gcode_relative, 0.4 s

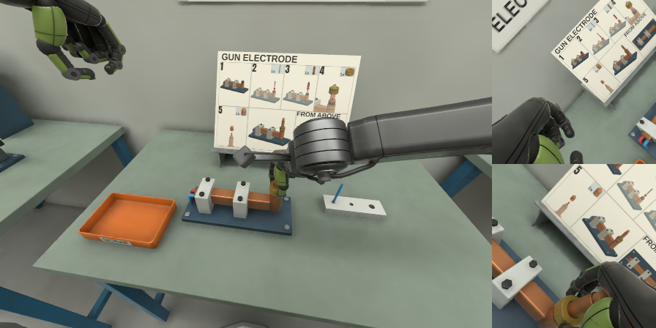R 414 -19 969, 0 -1 -100, 98 21 0, 32, tips 16 24 124, 24 71 125, 6 70 125, -10 43 56, -22 42 51. L 388 299 1213, 0 0 -100, -97 25 0, 9, tips 17 -30 106, 18 -64 108, 7 -44 74, -10 -40 66, -21 -39 60. Base. Head 9 41. Camera 104 15 1309, 74 11 -66, 15 -99 0

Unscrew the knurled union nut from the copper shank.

T1 G91 G1 X0.3 Y0.3 Z0.4 A0.1 B-0.1 C15.1 S18.1
T1 M100 (thumb) 0.1 -17.7 4.6
T1 M100 (index) 1.4 10.2 2.2
T1 M100 (middle) 0.2 7.1 1.7
T2 G91 G1 X0.0 Y0.0 Z0.0 A0.0 B0.0 C0.0 S9.3
